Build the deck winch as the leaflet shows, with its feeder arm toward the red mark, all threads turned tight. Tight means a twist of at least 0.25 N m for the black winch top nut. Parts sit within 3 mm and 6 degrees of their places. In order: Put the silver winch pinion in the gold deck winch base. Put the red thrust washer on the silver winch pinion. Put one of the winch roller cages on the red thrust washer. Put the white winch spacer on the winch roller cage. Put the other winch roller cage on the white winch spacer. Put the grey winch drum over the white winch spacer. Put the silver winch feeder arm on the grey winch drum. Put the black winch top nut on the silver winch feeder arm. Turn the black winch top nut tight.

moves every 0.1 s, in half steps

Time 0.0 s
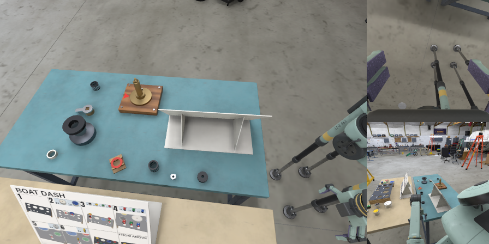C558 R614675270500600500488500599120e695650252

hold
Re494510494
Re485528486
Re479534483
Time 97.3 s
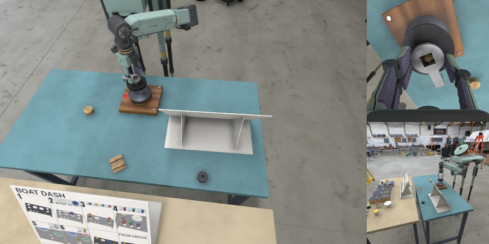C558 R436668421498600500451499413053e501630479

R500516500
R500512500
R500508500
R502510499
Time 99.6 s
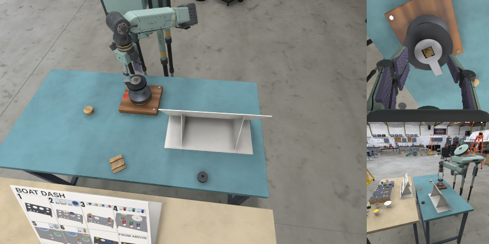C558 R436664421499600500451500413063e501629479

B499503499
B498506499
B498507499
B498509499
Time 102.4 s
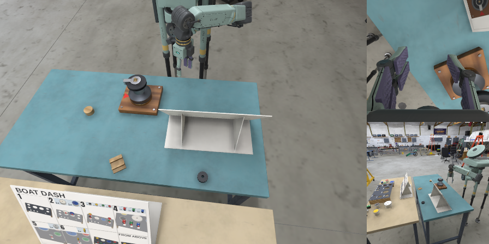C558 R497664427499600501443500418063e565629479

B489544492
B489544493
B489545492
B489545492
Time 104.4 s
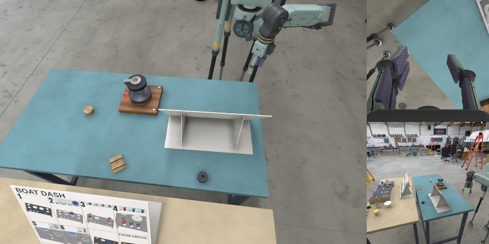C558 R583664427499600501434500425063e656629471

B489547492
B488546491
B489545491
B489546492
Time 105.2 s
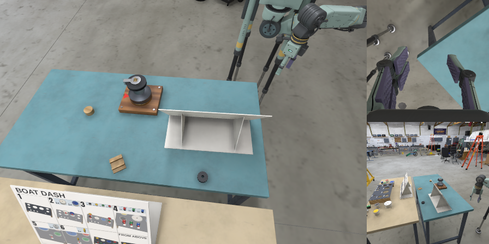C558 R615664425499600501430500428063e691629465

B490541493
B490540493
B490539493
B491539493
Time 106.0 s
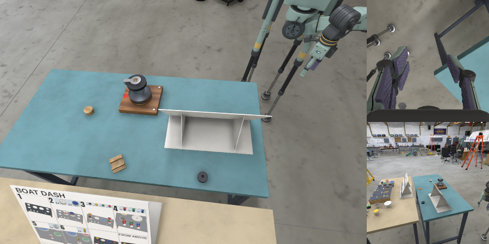C558 R642664421499600501427500431063e720629458

B492532494
B492531494
B492530495
B493529495
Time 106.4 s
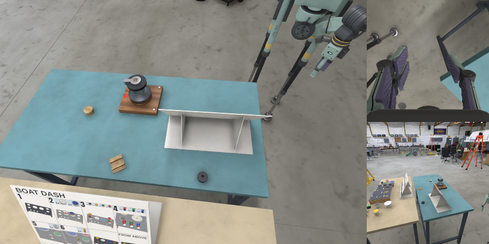C558 R653664420499600501426500432063e732629455

B494527496
B494525495
B494523496
B494523496
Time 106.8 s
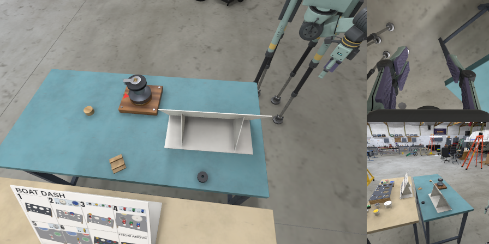C558 R662664418499600501425500433063e741629452

B495521496
B495519496
B496517497
B496516498
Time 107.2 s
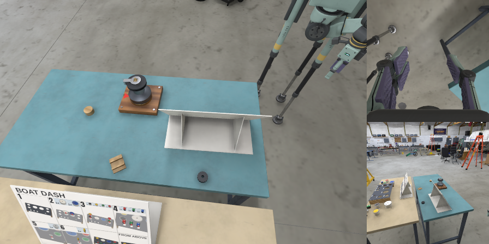C558 R669664417499600501425500434063e748629450

B497514498
B497512498
B497511498
B498509498
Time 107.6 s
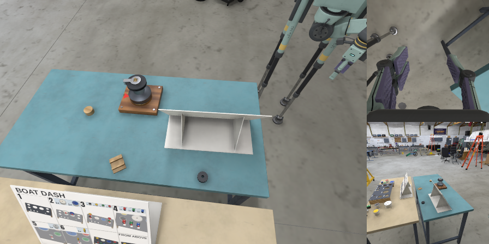C558 R673664416499600501424500435063e753629449

B498507498
B499505499
B499504499
hold
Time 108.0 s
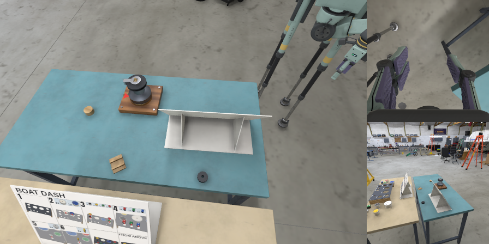C558 R675664416499600501424500435063e755629448

B502502499
B507504497
B514509494
B522513490
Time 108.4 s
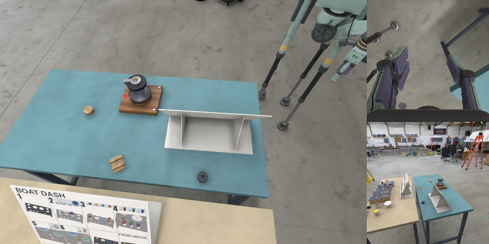C558 R674663412499600501423500436063e755629444

B529518486
B535521483
B542525480
B547528478
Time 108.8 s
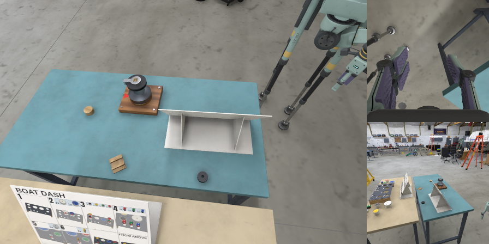C558 R668663396499600501420500440063e751629426

B553531476
B555532475
B559535472
B561536471
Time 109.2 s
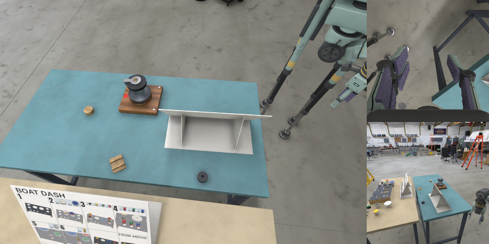C558 R658664372499600501416500446063e743629397

B563537470
B564537470
B562536471
B562536471
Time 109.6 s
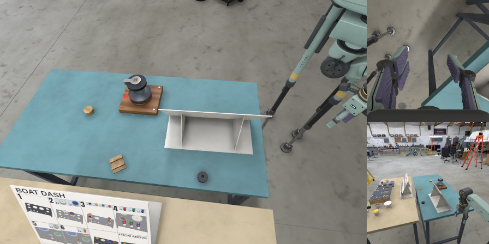C558 R644664347499600501411500454063e732629364

B560535472
B557534474
B552531476
B547528478
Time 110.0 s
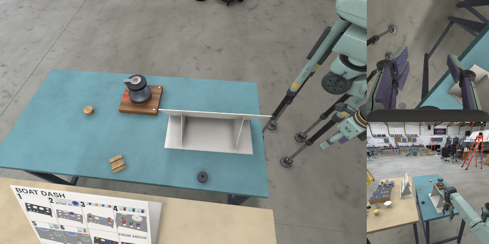C558 R631664326499600501408500461063e719629336

B541524480
B536522483
B529518486
B522514489
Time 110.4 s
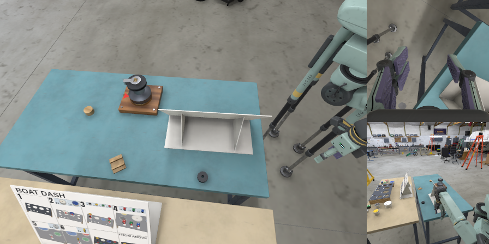C558 R621664313499600501406500465063e709629318

B515509493
B508504496
hold
hold
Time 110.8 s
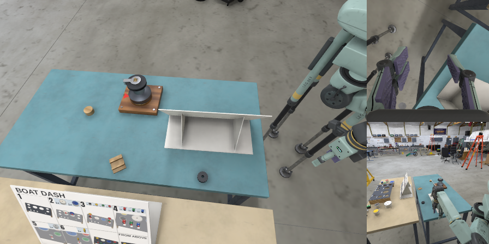C558 R619664311499600501406500466063e706629313

hold
hold
hold
hold
R478508500500500500503
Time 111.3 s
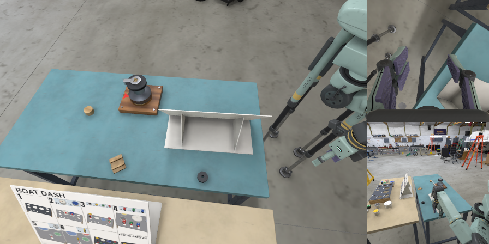C558 R619664311499600501406500466063e706629313

R454518500
R427528499
R410532498
R401536500
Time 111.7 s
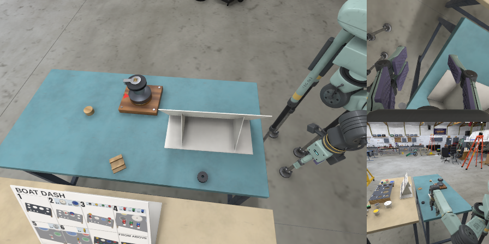C558 R603670311500600502406500466066e694627307

R398538499
R395540499498500501500
R392540498
R393538500
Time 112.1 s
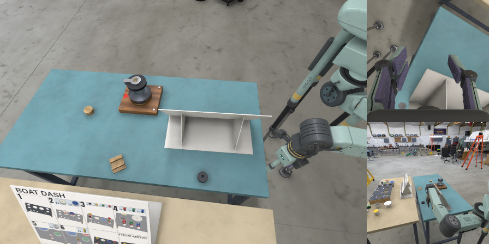C558 R581678311500600501406501466066e673628302

R395538499
R395538499
R392540498
R393540500498500501500
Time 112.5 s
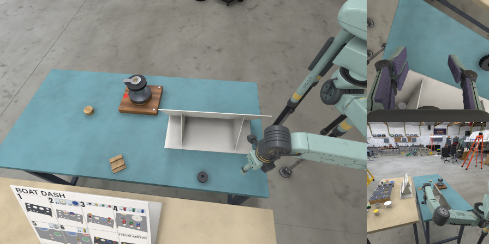C558 R559686311501600501406501466066e651631300

R395540499
R393540500
R395540499
R397538497
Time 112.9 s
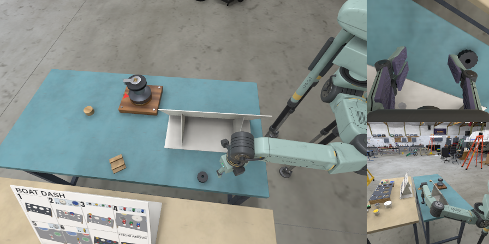C558 R537694311501600501406501466066e629637304

R397538497
R404536497497500502500
R418532500
R440522500
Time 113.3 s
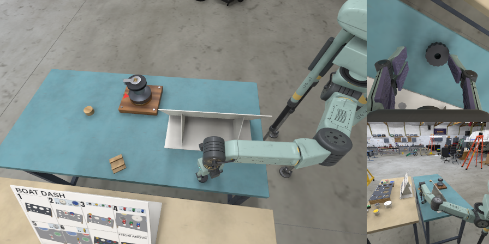C558 R518701311501600501406501466066e610643314

R463516499
R482508498
hold
R499500498
hold
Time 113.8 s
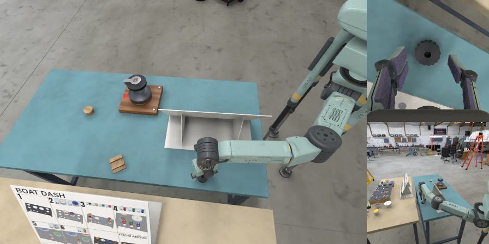C558 R515703311500600500406500466066e605645317

R499502498
R500516500
R500530500
R500532500
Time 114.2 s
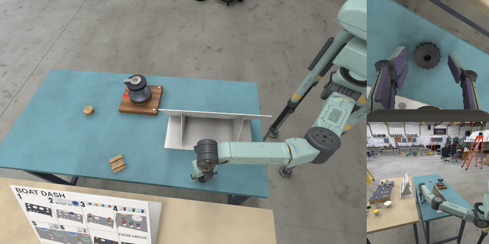C558 R514707310500600500406500466066e605647316

R500526500
R501514502
hold
R500500500
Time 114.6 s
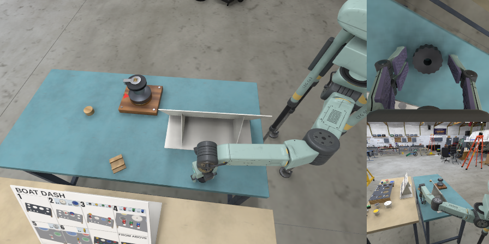C558 R515710311500600500406500466066e605649316

R499500498500500500472
hold
hold
hold
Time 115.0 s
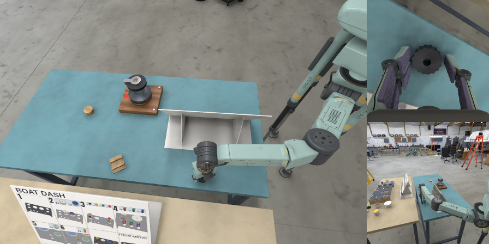C558 R515710310500600500406500466050e605649316

hold
hold
hold
hold
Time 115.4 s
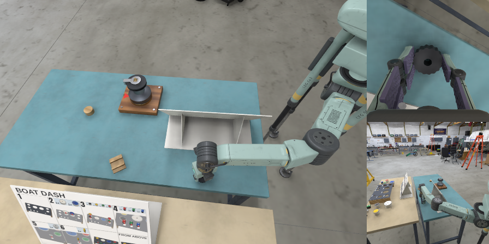C558 R515710310500600500406500466043e605649316

R500500500500500500494
hold
hold
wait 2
R503476501
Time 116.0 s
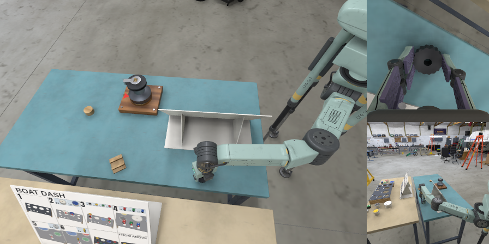C558 R515709310500600500406500466043e605649316

R509452499500496500500
R530428494500486500500
R553422489500478500500
R568414486500472500500
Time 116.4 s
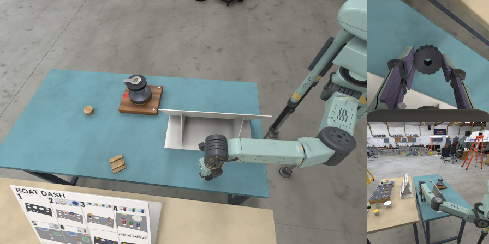C558 R522695309499600499410499455043e611641313

R575412486502468499500
R574416484502468499500
R575418483502468499500
R576416484502468499500
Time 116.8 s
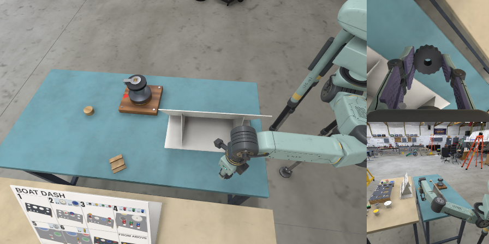C558 R538677306499600499423499436043e626630308

R576412484501468497500
R575414486501468497500
R574416488502468499500
R576418494502466499500e559472498
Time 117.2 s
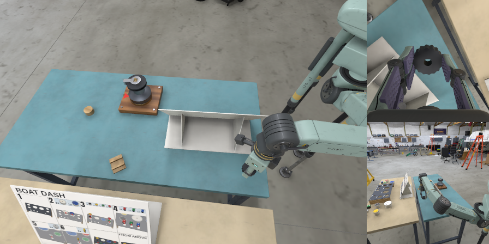C558 R553659303499600499440499420043e640620308

R578420505502464499500
R581430523502462499500e560478500
R580436540502460499500e562482502
R575450558502460499500e561478507
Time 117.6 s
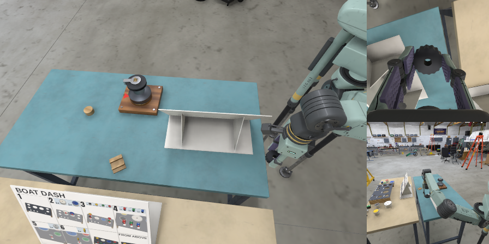C558 R570645309499600499464499407043e654616308

R571462573501462497500e555482506
R564476587501464497500e546490503
R558486596503464498500e539492505
R550496602503464498500e526500502
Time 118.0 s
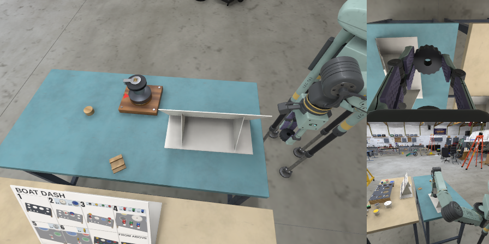C558 R583640327499600499490499401043e665612309

R541502607503464498500e514498503
R528510609502464499500e493500500
R514516609502462499500e472500497
R492524607503462501500e442510493
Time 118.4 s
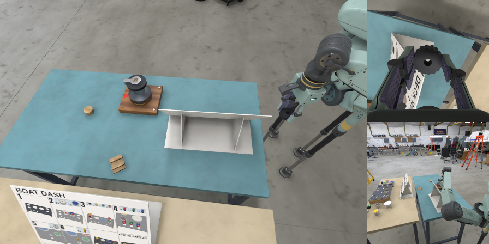C558 R588642349500600499517499401042e664612309

R474530604503460501500e415518492
R455536598503460501500e400514502
R443540587502464499500e393516510
R428544580503466501500e382526515
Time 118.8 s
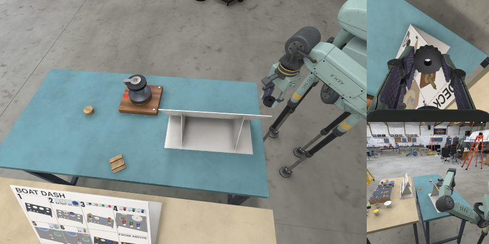C558 R578650369501600499543499410042e644614310

R421546573501466502500e381534520
R418546568501466502500e392528530
R417546566501468502500e406514540
R423542562501472502500e412522538
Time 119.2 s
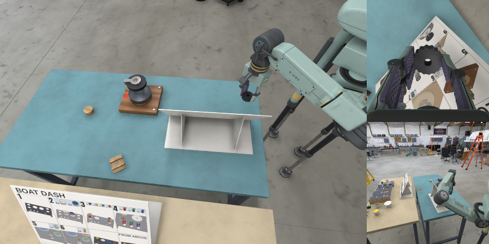C558 R561660383501600499563499422042e622619316

R434536552501476502500e424526534
R453528537501482502500e450516526
R468518524499488503500e472506519
R483508511499494503500e490500510
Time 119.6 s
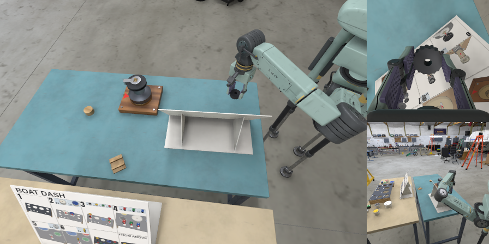C558 R553665390500600499571499430042e610622323

R493502504
hold
hold
B499500500
B496497503
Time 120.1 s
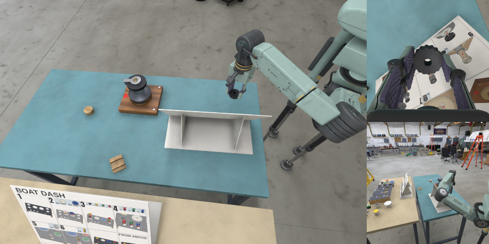C558 R552665390500600500572500430042e609622323

B490493507
B482489513
B473484518
B466479524
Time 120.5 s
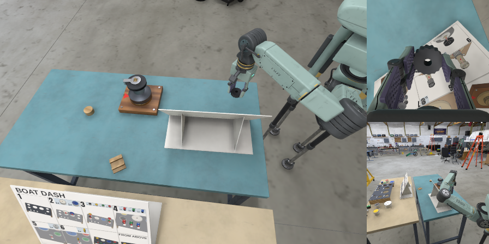C558 R555665393500600500574500433042e615622328

B460475528
B455471533
B450468535
B447466538
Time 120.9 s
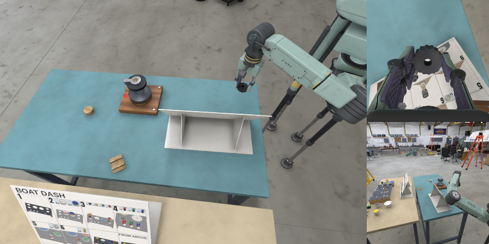C558 R564665401500600500580500440042e629622341

B442463541
B440461543
B440461543
B439460544
